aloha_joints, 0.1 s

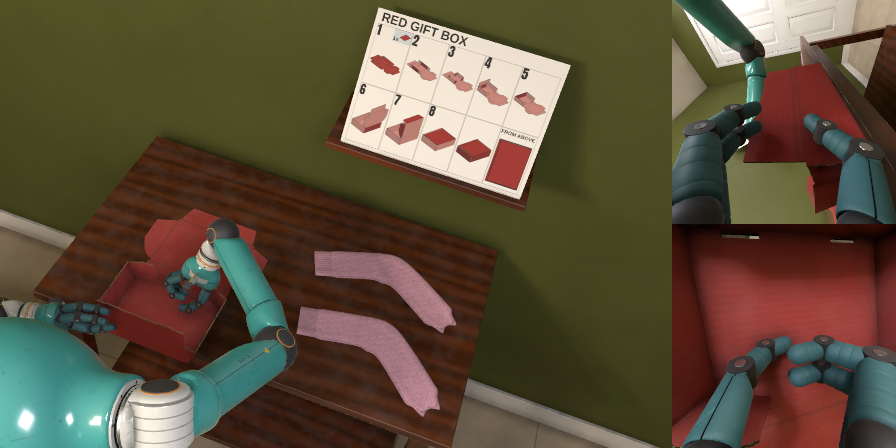R joints 75 35 -46 80 85 -97 -35, 479 -60 18, -33 27 -90, 9 96 26, 0, tips 0 0 145, 12 11 108, -12 12 108. L joints 12 47 -27 120 138 -32 -118, 336 53 78, 27 -96 7, 23 0 -97, 46, tips 0 31 145, 12 -32 147, -12 -33 146. Torso joints 417. Base. Camera -387 -546 1455, 66 12 -74, 32 -94 13
[0.205, 0.822, -0.473, 2.095, 2.412, -0.563, -2.065, 0.36, 0.000, 0.031, 0.145, 0.012, -0.032, 0.147, -0.012, -0.033, 0.146, 1.314, 0.617, -0.797, 1.393, 1.483, -1.693, -0.603, 0.00, 0.000, 0.000, 0.145, 0.012, 0.011, 0.108, -0.012, 0.012, 0.108, 0.417, 0.000, 0.000, 0.000]

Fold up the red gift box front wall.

[0.246, 0.879, -0.523, 2.107, 2.442, -0.486, -1.964, 0.46, 0.000, 0.040, 0.146, 0.012, -0.036, 0.147, -0.012, -0.036, 0.146, 1.305, 0.611, -0.810, 1.381, 1.473, -1.690, -0.607, 0.12, 0.000, -0.021, 0.152, 0.012, 0.012, 0.108, -0.012, 0.012, 0.108, 0.417, 0.000, 0.000, 0.000]
